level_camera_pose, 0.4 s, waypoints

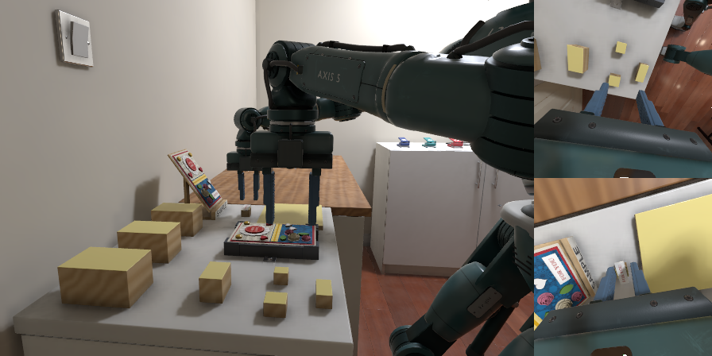R -50 237 955, 1 100 0, 99 -1 -13, 27. L 35 153 496, 0 100 0, 99 0 -13, 50. Base. Camera 291, 0 19 98, 100 0 0
R487559489501600500599499487027 L509538374500600500599500487050 B500500500

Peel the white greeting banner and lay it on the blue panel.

R486560490500600500599500487027
